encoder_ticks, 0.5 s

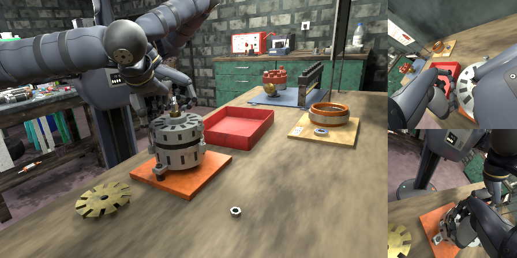R joints 96 31 -90 79 131 -94 -89, 498 -110 143, 0 -1 -100, -75 66 -1, 1, tips 16 36 105, 18 59 109, 7 45 63, -10 41 57, -22 41 52. L joints 119 2 -110 99 99 -101 151, 460 12 144, 1 0 -100, -46 -89 0, 0, tips 16 -35 105, 25 -55 107, 6 -45 62, -9 -42 56, -22 -42 51. Torso joints 608. Camera 1002 -344 345, -75 55 -37, 61 78 -9
3136,2406,1025,2945,3534,977,1038,1,16,36,105,18,59,109,7,45,63,-10,41,57,-22,41,52,3405,2069,791,3177,3179,901,3768,0,16,-35,105,25,-55,107,6,-45,62,-9,-42,56,-22,-42,51,608

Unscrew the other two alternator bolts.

3220,2603,927,3236,3367,1413,1710,5,16,33,106,17,61,108,7,45,63,-11,42,57,-22,41,52,3418,2268,796,3420,2882,1184,3265,5,17,-33,106,20,-62,108,6,-43,71,-10,-40,64,-22,-40,56,609
